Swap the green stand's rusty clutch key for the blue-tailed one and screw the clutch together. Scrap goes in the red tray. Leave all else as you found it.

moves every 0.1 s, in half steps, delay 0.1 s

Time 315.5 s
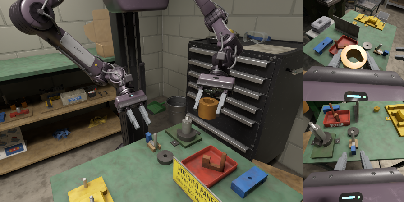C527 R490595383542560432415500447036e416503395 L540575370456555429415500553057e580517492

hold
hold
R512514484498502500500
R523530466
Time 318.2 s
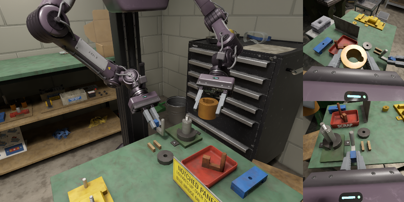C527 R506597388542559431415500448014e430512398 L540575370456555429415500553057e580517492

R552504551
R536502539
R517500522
hold
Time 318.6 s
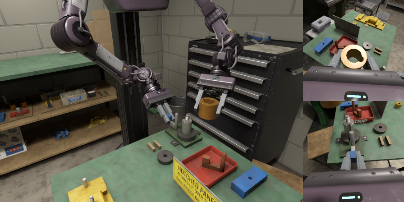C527 R517598397542560431415500448014e438518403 L540575370456555429415500553057e580517492

hold
hold
hold
R504500497487502492500
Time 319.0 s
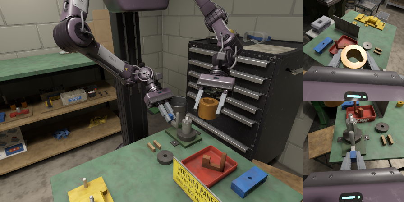C527 R517598397542560431415500448014e438518403 L540575370456555429415500553057e580517492

R507504491476502486500
R507504493471500484500e520536554
R507502493474500486500e509536559
R506504489482502491500e506522540
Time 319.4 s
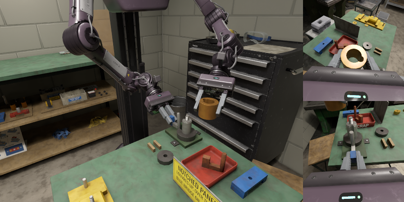C527 R519600395546543423414499448014e443525413 L540575370456555429415500553057e580517492

R508504485e502506514
R511506478
R514510474
R516512471
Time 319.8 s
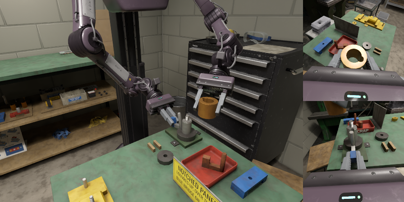C527 R520599392547537420414500449014e443525415 L540575370456555429415500553057e580517492

R516512473
R510512484
R509512482500498502519
hold
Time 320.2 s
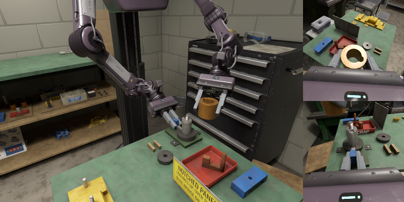C527 R522601389547538420414500450014e444525414 L540575370456555429415500553057e580517491

hold
hold
hold
hold
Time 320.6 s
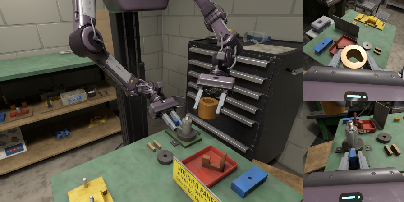C527 R523601387547538420414499449032e444525414 L540575370456555429415500553057e580517491

hold
R502502500
hold
hold
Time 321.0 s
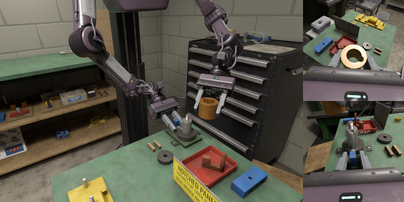C527 R523601387547537420414499449033e444525414 L540575370456555429415500553057e580517492

R494482513
R485460521503500504537e476492486
R469448511508498513500e443478468
R458444492516494524500e423458445
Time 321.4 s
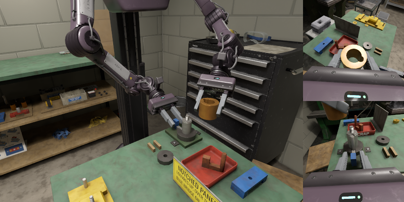C527 R520595389546542422414497448033e438523410 L540575370456555429415500553057e580517492

R453452471525490533500
R451468457528488536500
R462480461525488533500
R473488470522490527500
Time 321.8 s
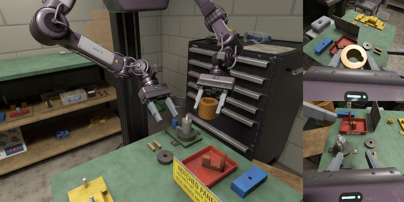C527 R511587382538567436421487440070e419507397 L540575370456555429415500553057e580517492

R480492477520490523500e452454487
R482496476520490523500 L493494507
R484500474520488523500 L481496511
R484506474522488523500 L474498512
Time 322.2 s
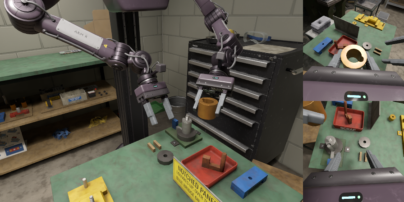C527 R507586375530581449428484432070e410500396 L538575370456555429415500553057e580517492

R486510472524486525500 L468496513500500500500
R491516465528484526500 L456496517e484514504
R494520458531482530500 L448498520502502498500e481516507
R499528454535480531500 L454508519e482514503
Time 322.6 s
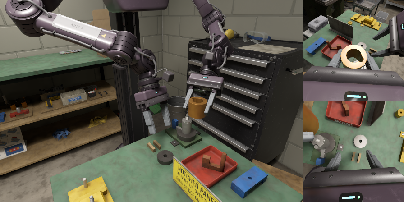C527 R505590366518594469439486422070e417504395 L529576374456556430415500553057e577520495

R507536452537478531500 L468516513
R512536458535478527500 L483522511
R513530466530482522500 L497516507
R507520479520488513500 L501506504
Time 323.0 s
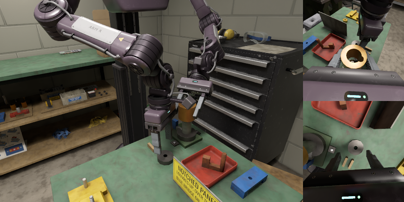C527 R507598356502600497454498411070e441505389 L525581375456556430415500553057e574522495

R501506492 L499500506
R494500501500500502500
L497494505500500500500
R498498502
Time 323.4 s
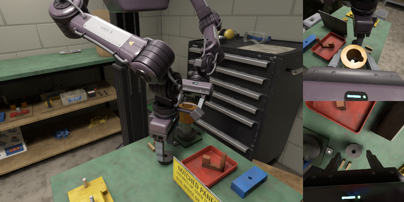C527 R507599355499600501456500410070e446504389 L524581375456556430415500553057e574522495

R500508500 L502498502
R500524502 L505504503
R497532505 L501506504
R497528505498500500460 L497502507
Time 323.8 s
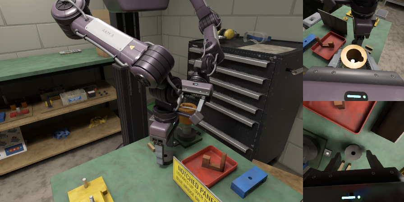C527 R507603355499600501456500410070e447505390 L525583375456556430415500553057e574522494

R496516503498500500460 L497498507
R498504502500500500460 L498498502
R499498504500500500460 L500500500
R500496502500500500460 L502500500
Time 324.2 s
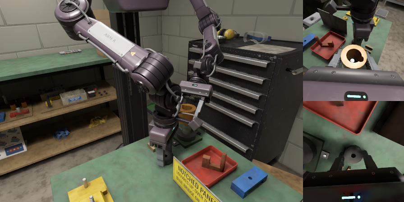C527 R507606355499600500456500410050e448506390 L525583375456556430415500553057e574522494

R498496502500500500490 L504500501
R500496502500500498490 L505500505
R500498502500500500490 L503502506
L501504504
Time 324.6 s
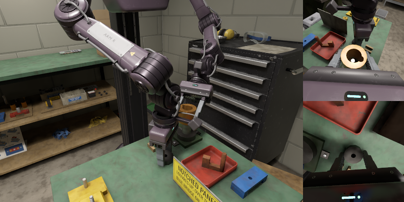C527 R507606355499600501456500410050e449506390 L525583375456556430415500553057e574522494

L499504504
hold
R498496502
hold
hold
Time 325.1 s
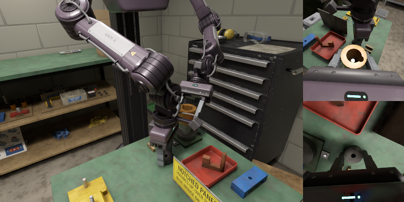C527 R507606355499600501456500410050e449506390 L525583375456556430415500553057e574522494

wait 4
R500496502 L499492504
L499482504
L498478502
hold
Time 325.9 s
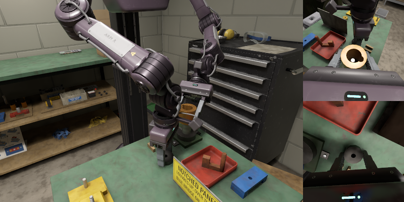C527 R507606355499600501456500410050e449506390 L525582375456557430415500553057e575522495

hold
hold
L500500502500500502500
L500504502
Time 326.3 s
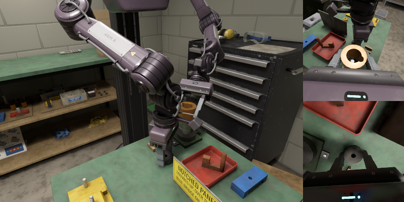C527 R507606355499600501456500410050e449506390 L525581375456556430415500553057e574522495

L501504504
L499500506
L497500505
L498498500
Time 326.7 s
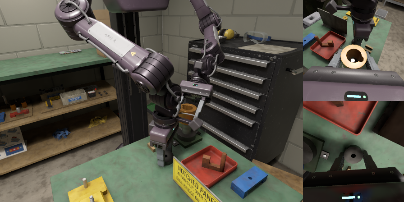C527 R507606355499600501456500410050e449506390 L525583375455556430415499553057e574522494

L502498500
L506500501
L507500503
L505500507
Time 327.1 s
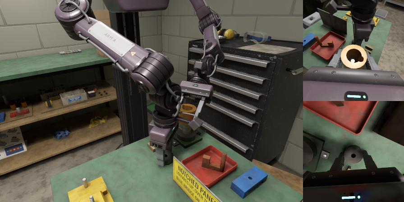C527 R507606355499600501456500410050e449505390 L525583375455556430415499553057e574522494

L501502508
L499504504
hold
hold
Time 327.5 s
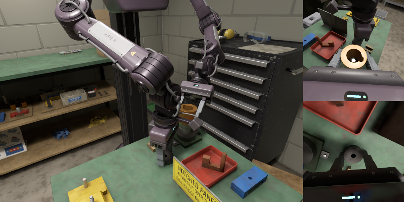C527 R507606355499600501456500410050e449505390 L525583375455556430415499553057e574522494

hold
L499492504
L499482504
L498480502
L498484502
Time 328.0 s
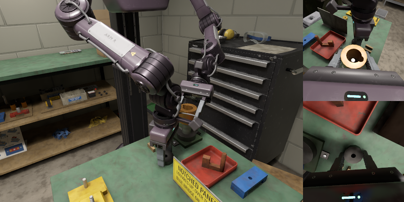C527 R507606355499600501456500410050e449506390 L525582375456557431415499553057e575522494

hold
hold
L500498502
L501504504498502498500
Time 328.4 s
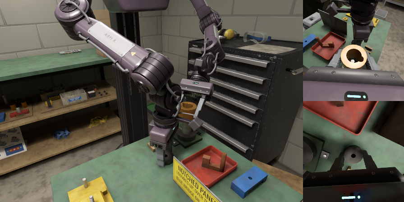C527 R507606355499600501456500410050e449506390 L525581375455556431415499553057e575521494

L499504506
L497500507500500500500
L498498502
L498498498
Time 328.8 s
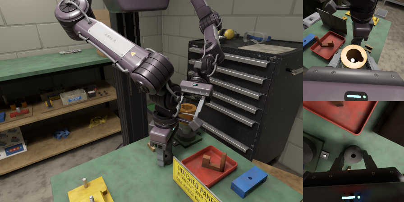C527 R507606355499600501456500410050e449506390 L525583375455557431416500554057e574522494

L502498498
L506498501
L507498505
L505500509
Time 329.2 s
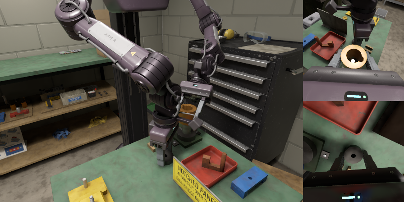C527 R507606355499600501456500410050e449506390 L525583375455557431416500554057e574521494

L501500508
L499502504
hold
hold
